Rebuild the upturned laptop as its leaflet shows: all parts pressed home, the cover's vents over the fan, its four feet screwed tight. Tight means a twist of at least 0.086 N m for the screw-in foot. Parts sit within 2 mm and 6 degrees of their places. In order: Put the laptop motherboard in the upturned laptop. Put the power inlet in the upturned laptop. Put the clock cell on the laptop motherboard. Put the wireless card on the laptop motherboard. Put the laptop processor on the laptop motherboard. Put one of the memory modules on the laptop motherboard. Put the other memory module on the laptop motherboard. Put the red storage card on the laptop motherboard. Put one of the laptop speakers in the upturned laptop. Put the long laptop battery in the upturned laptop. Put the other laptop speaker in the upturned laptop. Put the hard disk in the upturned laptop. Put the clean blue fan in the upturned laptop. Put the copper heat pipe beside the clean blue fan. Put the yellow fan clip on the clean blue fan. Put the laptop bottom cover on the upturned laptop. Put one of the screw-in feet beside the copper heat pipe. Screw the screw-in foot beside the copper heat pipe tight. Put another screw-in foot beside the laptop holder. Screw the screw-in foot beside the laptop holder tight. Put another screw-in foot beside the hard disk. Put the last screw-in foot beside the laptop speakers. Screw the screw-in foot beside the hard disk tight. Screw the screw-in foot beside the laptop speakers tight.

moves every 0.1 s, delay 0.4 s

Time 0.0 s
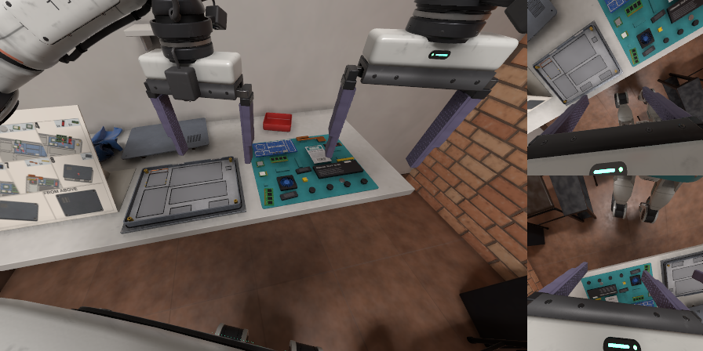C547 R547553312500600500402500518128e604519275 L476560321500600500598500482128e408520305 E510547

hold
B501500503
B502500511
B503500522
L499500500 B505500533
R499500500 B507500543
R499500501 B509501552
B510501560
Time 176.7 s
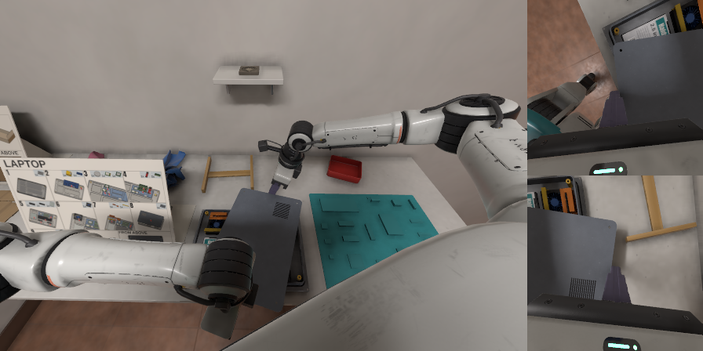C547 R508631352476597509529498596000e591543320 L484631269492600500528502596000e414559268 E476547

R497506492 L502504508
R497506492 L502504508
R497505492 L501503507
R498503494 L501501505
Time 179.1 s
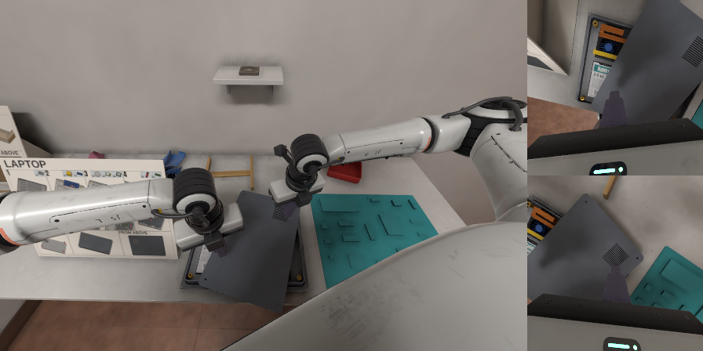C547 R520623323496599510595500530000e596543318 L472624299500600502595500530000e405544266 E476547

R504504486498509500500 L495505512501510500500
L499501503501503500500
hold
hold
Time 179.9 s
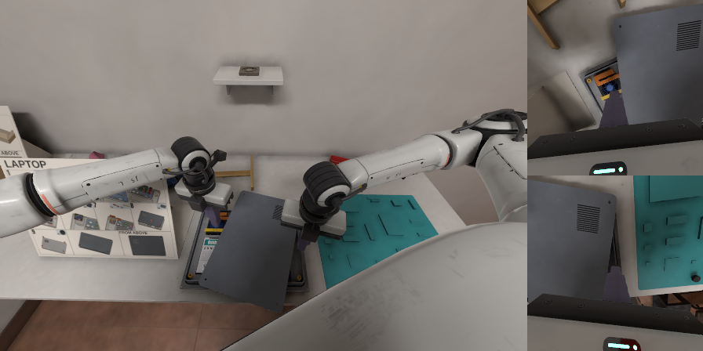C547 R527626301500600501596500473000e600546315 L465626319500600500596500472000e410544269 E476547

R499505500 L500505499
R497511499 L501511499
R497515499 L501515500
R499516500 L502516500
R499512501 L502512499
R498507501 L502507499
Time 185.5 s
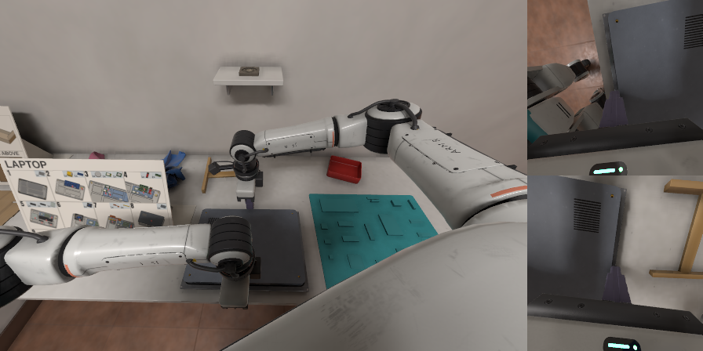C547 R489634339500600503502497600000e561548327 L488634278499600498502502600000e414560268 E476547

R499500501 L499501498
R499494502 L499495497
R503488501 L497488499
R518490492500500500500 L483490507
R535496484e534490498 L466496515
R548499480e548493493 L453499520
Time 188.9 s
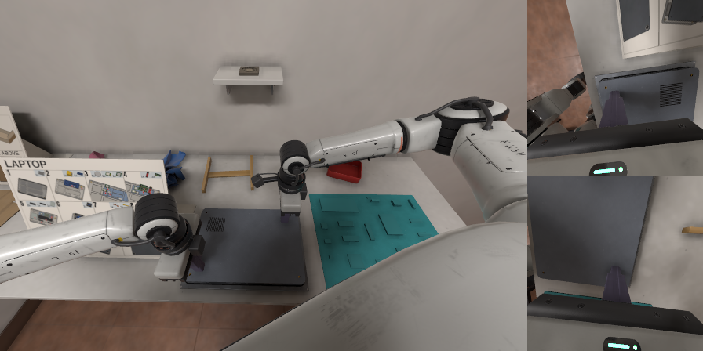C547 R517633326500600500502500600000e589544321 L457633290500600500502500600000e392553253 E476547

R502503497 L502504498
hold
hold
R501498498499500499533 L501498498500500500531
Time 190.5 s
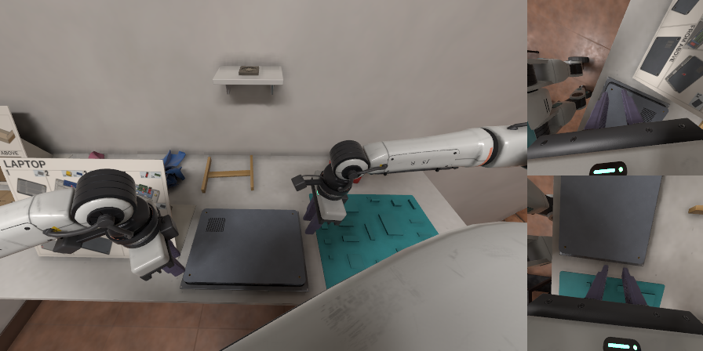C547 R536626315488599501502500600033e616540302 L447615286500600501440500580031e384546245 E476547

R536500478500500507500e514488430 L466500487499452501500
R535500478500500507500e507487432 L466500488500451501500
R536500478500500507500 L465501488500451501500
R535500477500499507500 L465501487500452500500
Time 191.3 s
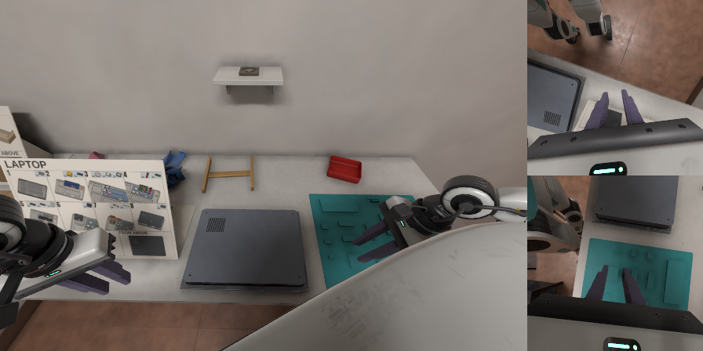C547 R567626296466594501502500600033e635530245 L417615275500600500416500446031e371545215 E476547

R512517489e501492507 L474500491500464500500
R505512496499500501500e502499509 L485501495500479500500
R502504499499500500500e501500504 L495500499500493501500
Re500500502
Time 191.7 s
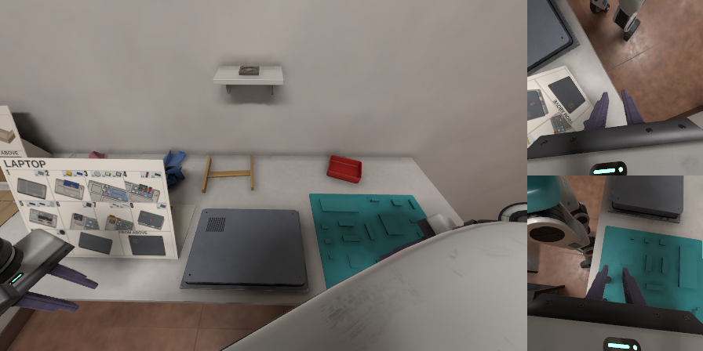C547 R581627286457590501502500600033e630525225 L402615270500600500474500403031e370543202 E476547

hold
hold
hold
hold
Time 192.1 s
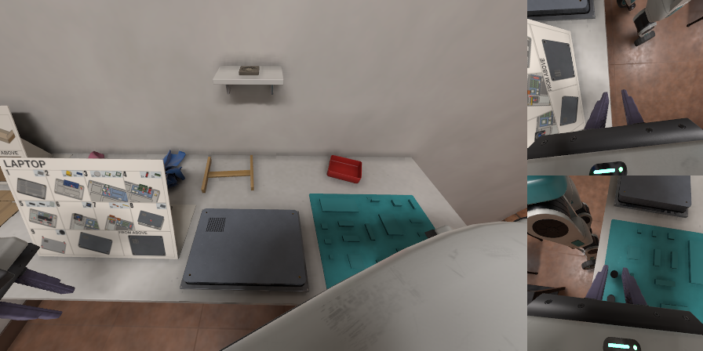C547 R584631283454589501502500600033e630523227 L395615267500600500509500400031e370542196 E476547

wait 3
R499505501
R499511501
R500512500
R500510500
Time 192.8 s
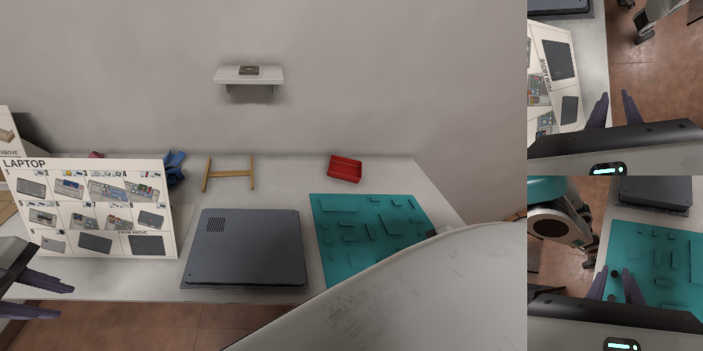C547 R584631283455589500502500600033e630522227 L395614267500600500508500400031e370542196 E476547

R500507500
R500504500
R501502500
hold
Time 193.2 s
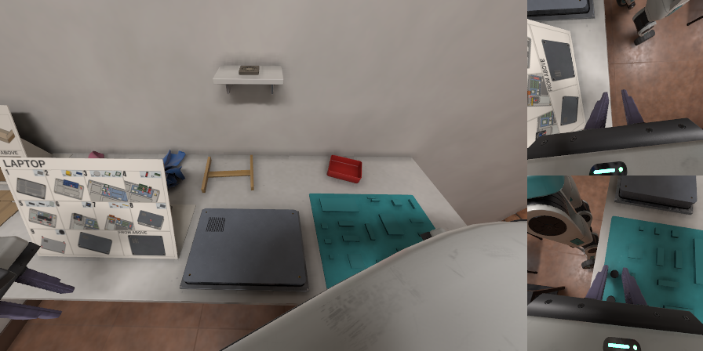C547 R584635283455589500502500600033e631524229 L395614267500600500508500400031e370542196 E476547

R500500500
hold
R500500500500500500484
hold
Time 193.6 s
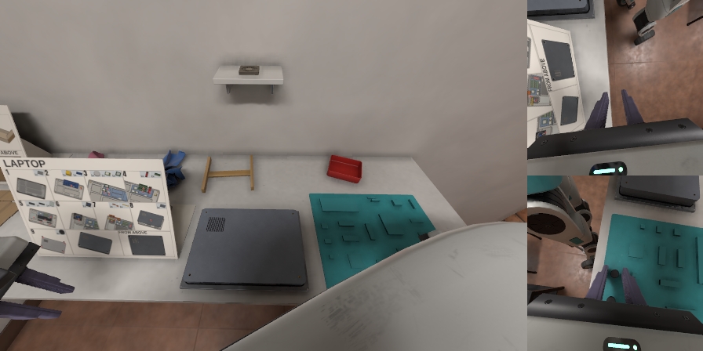C547 R584637283455589500502500600033e632525231 L395614267500600500508500400031e370542196 E476547

hold
hold
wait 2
R500494500500500500495
R498486501
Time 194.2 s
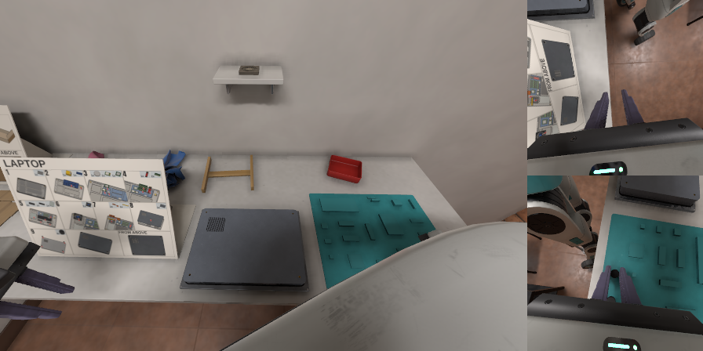C547 R584637283455589500502500600020e632525231 L395614267500600500508500400031e370542196 E476547

R490474503500498500500
R479466506500495500500e498489496
R462474512500490500500e505500522
R446487520500485501500e513513553
R439495523500482501500e512520574
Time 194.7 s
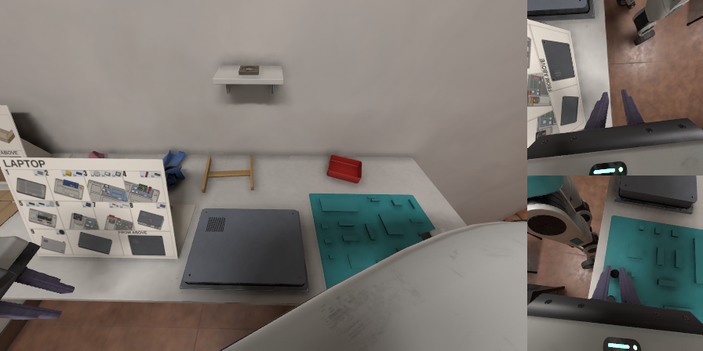C547 R584634283455589500502500600020e631523229 L395614267500600500508500400031e370542196 E476547

R438498523500482501500e504527582
R438500522500482501500
R438500523501482501500
R438500522501482501500 L500500500
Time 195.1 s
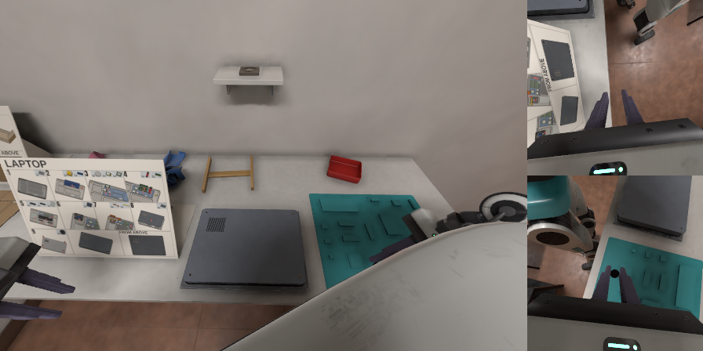C547 R568624288456589494487501599020e633523240 L395615267500600500508500400031e370542196 E476547

R438499522501482500500
R438499522501482500500
R438500522501482501500
R438500522500483501500e436510552
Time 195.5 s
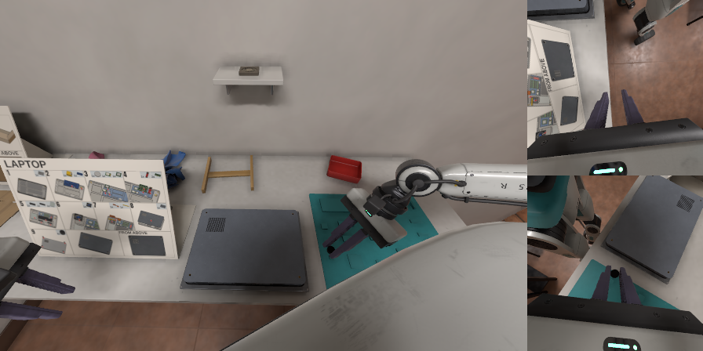C547 R541623298459589481460501592020e630535278 L395615267500600500508500400031e370542196 E476547

R438500522500483501500
R438500522501482501500
R439500523501482501500
R439500523501482500500
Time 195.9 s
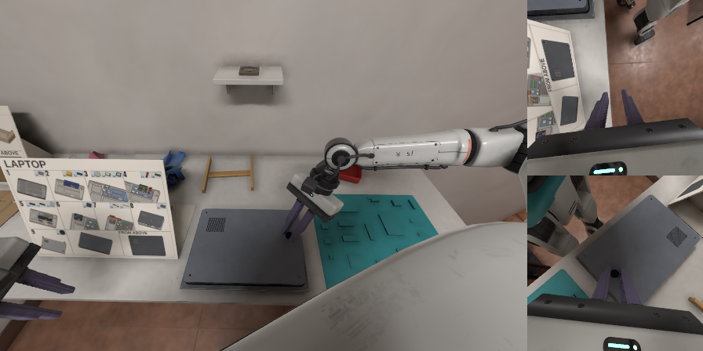C547 R514623308466589471436501577020e608544309 L395615267500600500508500400031e370542196 E476547

R439500523502483500500
R445501520502486501500
R452502518501490501500
R458506517501494501500
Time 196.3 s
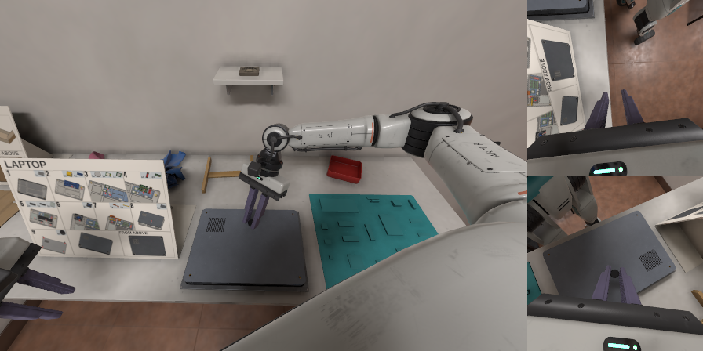C547 R487623318474589462418501557020e575548325 L395615267500600500508500400031e370542196 E476547

R464514515
R474517511
R488512506502500500500
R498505503
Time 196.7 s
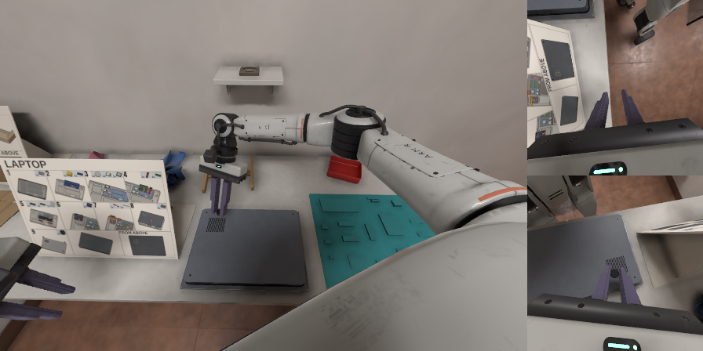C547 R463623327483589457408501538020e542551325 L395615267500600500508500400031e370542196 E476547

hold
hold
hold
hold
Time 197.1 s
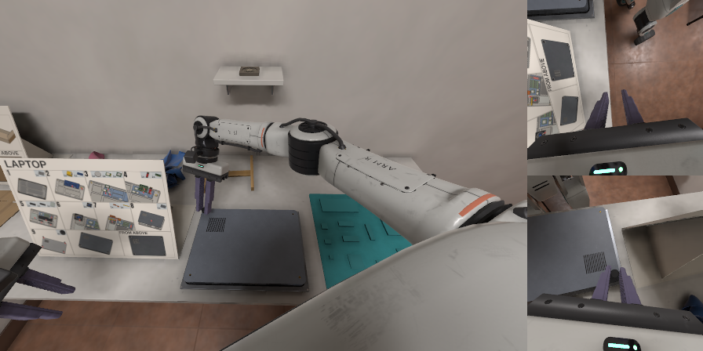C547 R451628331484589457407500536020e523553318 L395615267500600500508500400031e370542196 E476547

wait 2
R500500501
hold
R500500500
hold
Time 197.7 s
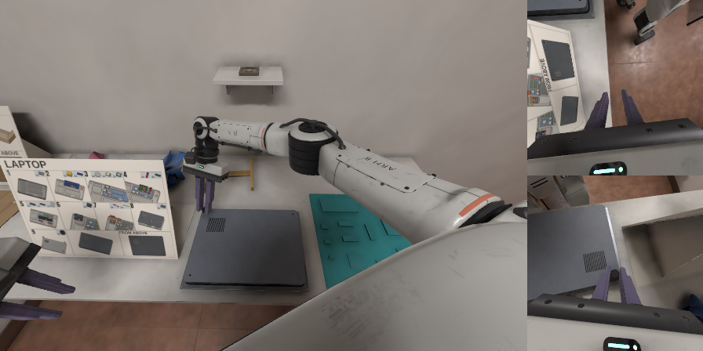C547 R451629331484589458407500536020e523553318 L395615267500600500508500400031e370542196 E476547

hold
R501502500
R501504500
R500505500
R500505500
R500505500
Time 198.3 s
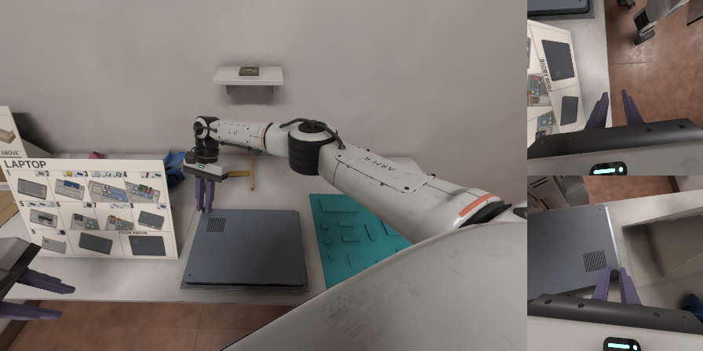C547 R451629331484589458407500536020e523553318 L395615267500600500508500400031e370542196 E476547

R500505500
hold
hold
R500502500500512500492
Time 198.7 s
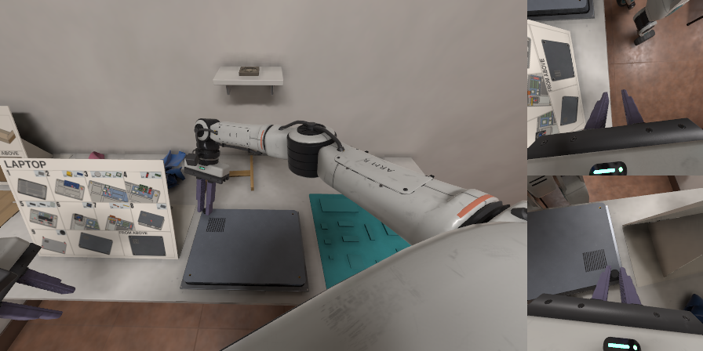C547 R452631331484589458407500536020e523554317 L395615267500600500508500400031e370542196 E476547

R499502501500525500500
R499502501500536500500
R499502502499543500500e551494516
R499501502499544500500
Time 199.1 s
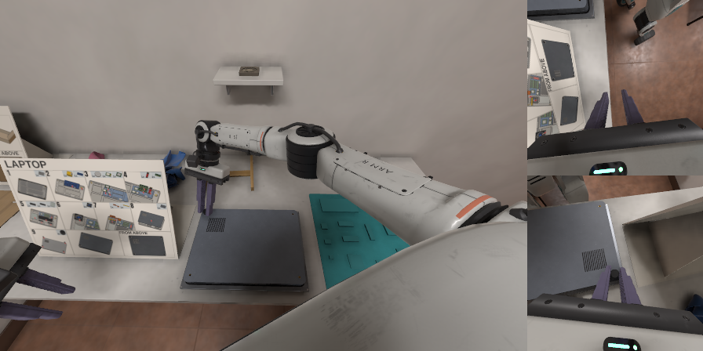C547 R451632331484589458407500536020e522554317 L395615267500600500508500400031e370542196 E476547

R500501502499542500500
R500501502499539500500
R500501502499536500500
R501501501499534500500e504492502
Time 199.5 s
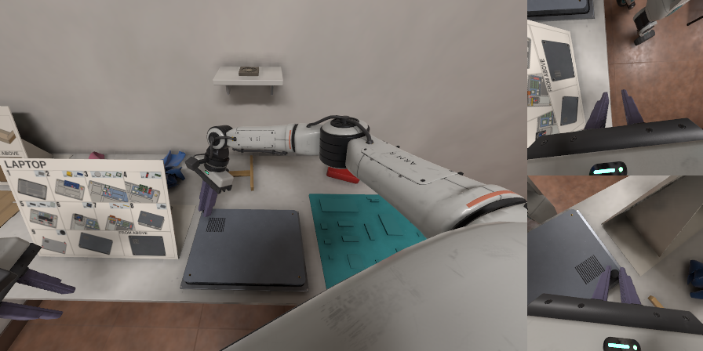C547 R451631332465589471435499576020e542553325 L395615267500600500508500400031e370542196 E476547

R501501501499534500500e503508499
R501501501499536499500
R502501501499539500500e490511497
R502501501499543500500
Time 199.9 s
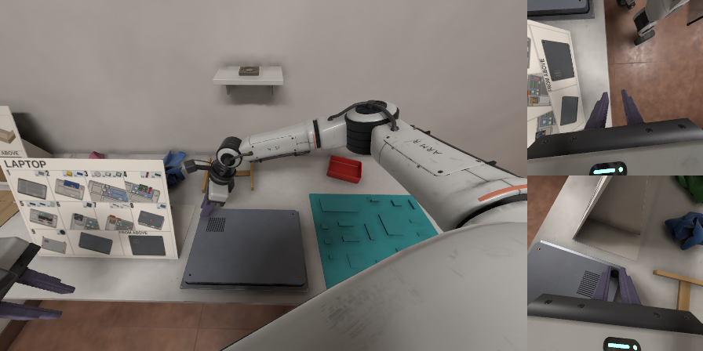C547 R450631333455589496490499599020e551547327 L395615267500600500508500400031e370542196 E476547

R502501501499543500500
R502501500499535500500
R502501499499523500500
R501501499499511500500
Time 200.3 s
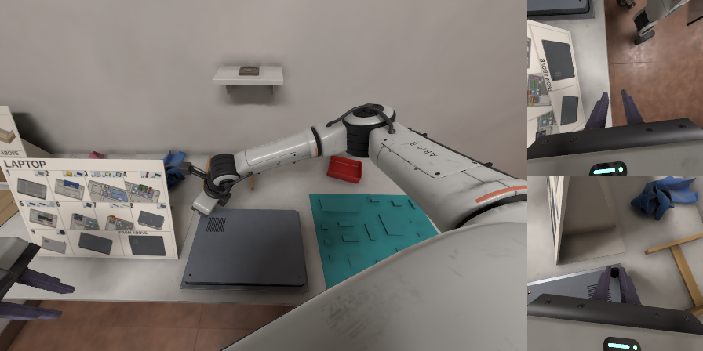C547 R451631334459589521543499590020e550550327 L395615267500600500508500400031e370542196 E476547

hold
hold
R501501498499500500514
R501501498499500500508
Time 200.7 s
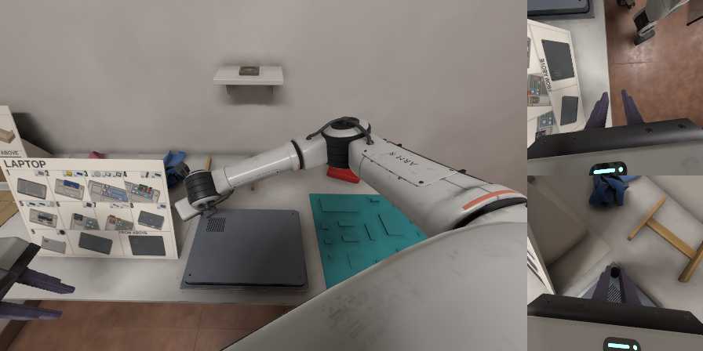C547 R451631334474589538582499557020e540555324 L395615267500600500508500400031e370542196 E476547

hold
hold
hold
hold
R500500501499499500500
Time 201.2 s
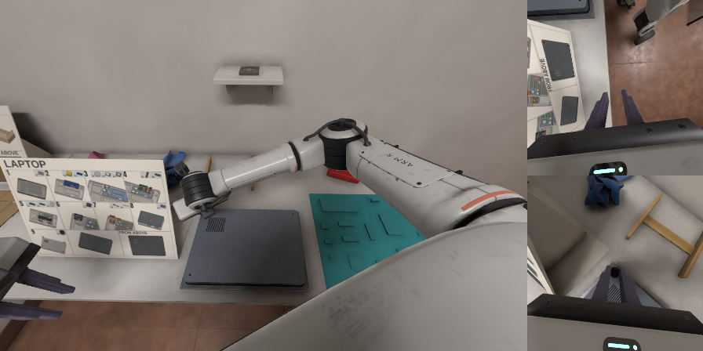C547 R451631334475589539584499554021e540555324 L395615267500600500508500400031e370542196 E476547

R499500500500490500500
R499500500500478500500
R499500499500467500500
R499499498500458500500e526485507
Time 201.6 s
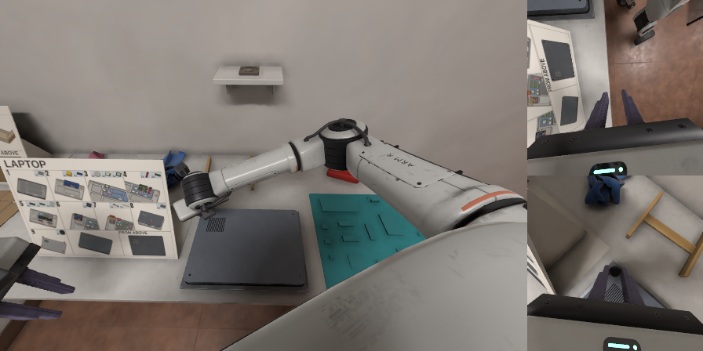C547 R451632334475589538584500554028e540555324 L395615267500600500508500400031e370542196 E476547

R499499498499458500500e519481506
R499499499499462500500
R499500498500464500500
R500500498500464501500
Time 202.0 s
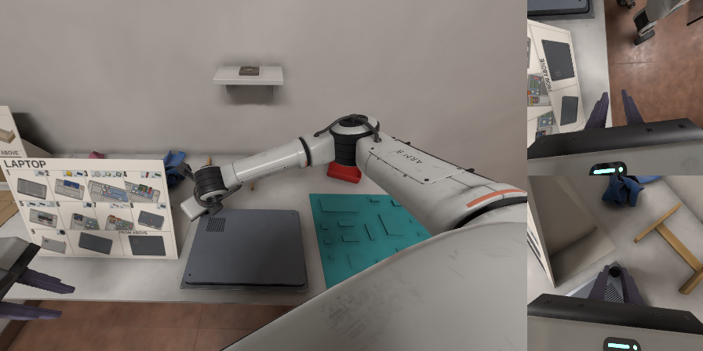C547 R451632334465589529564500577028e546553325 L395615267500600500508500400031e370542196 E476547

R500500498500464500500
R500500498500463500500
R500500497500461500500
R501501497500459500500
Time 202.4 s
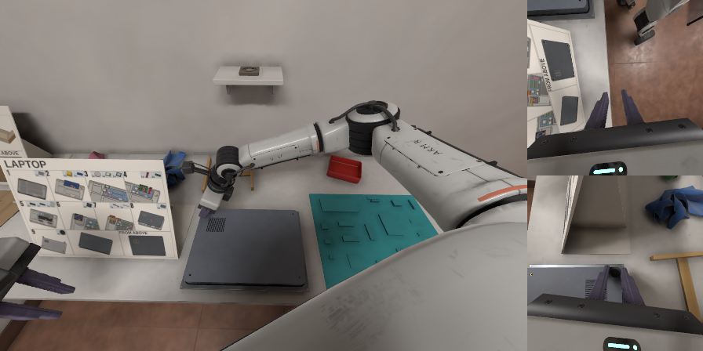C547 R451632333455589504510500600028e552548327 L395615267500600500508500400031e370542196 E476547

R501500497500457500500
R501500498501457500500
R502501499501464500500
R502501500500473500500
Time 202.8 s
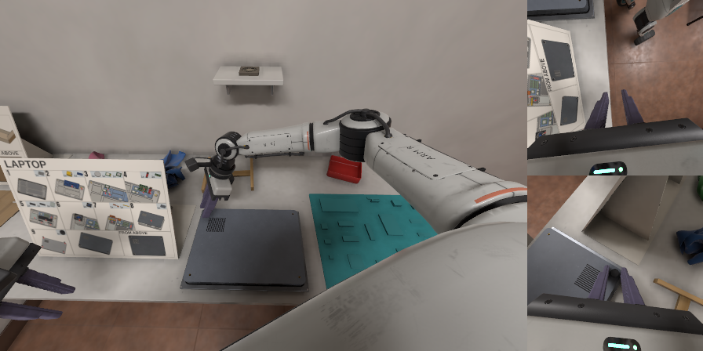C547 R451632332460589480456500590028e548552326 L395615267500600500508500400031e370542196 E476547

R501500501501484500500
hold
hold
R501501501
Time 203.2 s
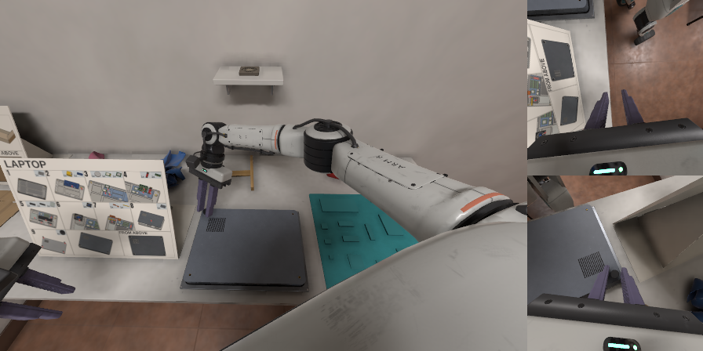C547 R451631331478589460412500548028e529555320 L395615267500600500508500400031e370542196 E476547

hold
hold
R500500500500500500492
hold
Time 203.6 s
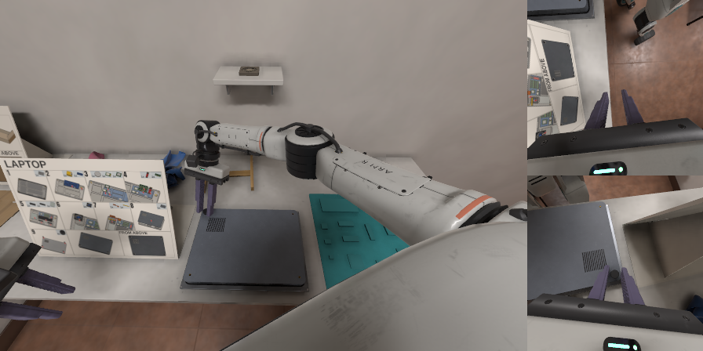C547 R451631331484589458406500535028e522554317 L395615267500600500508500400031e370542196 E476547

hold
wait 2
R500500500499500500492
hold
R500500500500500500492
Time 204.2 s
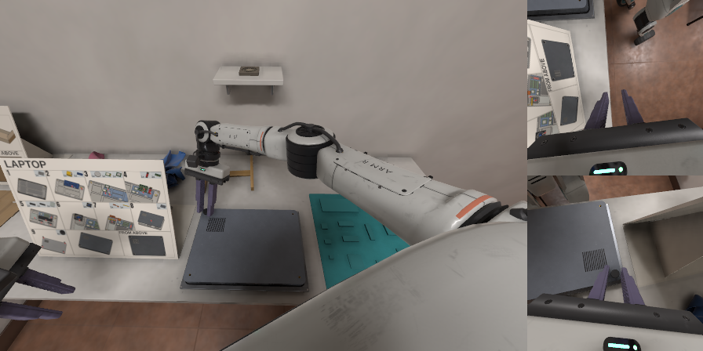C547 R452632331484589458407500536023e522554317 L395615267500600500508500400031e370542196 E476547

R500500500500501500500
R500500500500511500500
R499500501500523500500
R499500501500535500500
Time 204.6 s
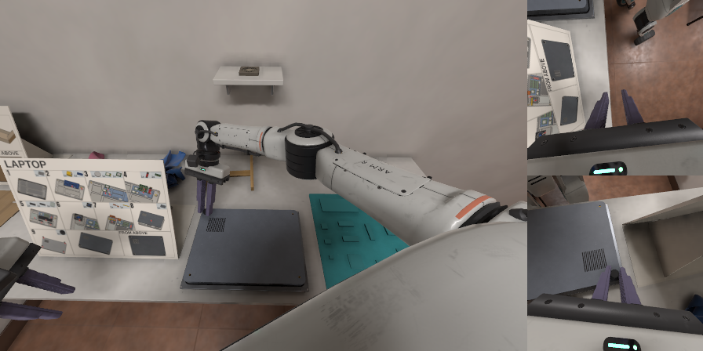C547 R451632331484589457407500536020e522555317 L395615267500600500508500400031e370542196 E476547

R499500502500543500500
R499500502500543500500
R500500502499541500500
R500500502499539500500e520484506
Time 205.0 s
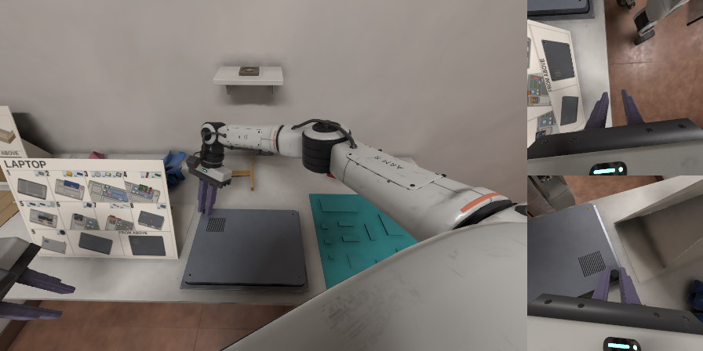C547 R451632331474589463418500557020e530555321 L395615267500600500508500400031e370542196 E476547

R501500502499537500500
R501500501499535500500e506491502
R501501501499536500500e502507499
R502501501499538500500e497515497
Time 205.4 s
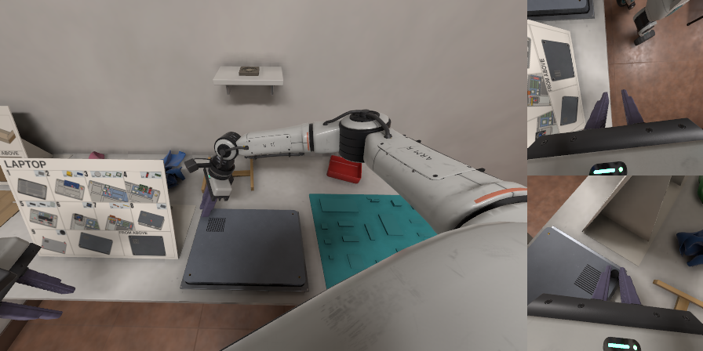C547 R450632332457589486468499595020e549552326 L395615267500600500508500400031e370542196 E476547

R502501501499541500500
R502501501499544500500
R502501501499542500500
R502500500499534500500
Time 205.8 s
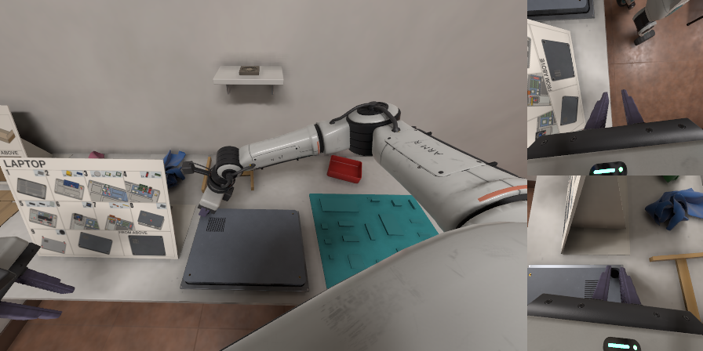C547 R450631333456589511523499597020e552549327 L395615267500600500508500400031e370542196 E476547

R502500499499522500500
R501500499499510500500
hold
hold
